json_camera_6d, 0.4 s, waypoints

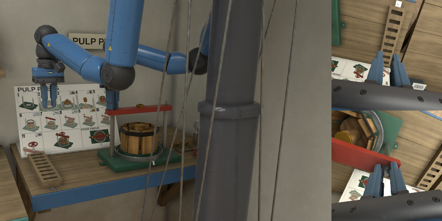R -203 -17 1326, -5 97 24, -50 19 -85, 17. L -399 -25 1190, -4 97 23, -84 9 -53, 18. Base. Camera 1270, 5 -97 -23
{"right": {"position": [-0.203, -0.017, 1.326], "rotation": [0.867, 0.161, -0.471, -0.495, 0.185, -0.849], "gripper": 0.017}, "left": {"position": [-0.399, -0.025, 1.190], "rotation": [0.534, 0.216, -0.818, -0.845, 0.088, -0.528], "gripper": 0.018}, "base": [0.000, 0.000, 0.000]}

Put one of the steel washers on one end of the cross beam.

{"right": {"position": [-0.202, -0.019, 1.326], "rotation": [0.868, 0.153, -0.473, -0.494, 0.173, -0.852], "gripper": 0.028}, "left": {"position": [-0.399, -0.025, 1.190], "rotation": [0.534, 0.213, -0.818, -0.845, 0.083, -0.529], "gripper": 0.018}, "base": [0.000, 0.000, 0.000]}
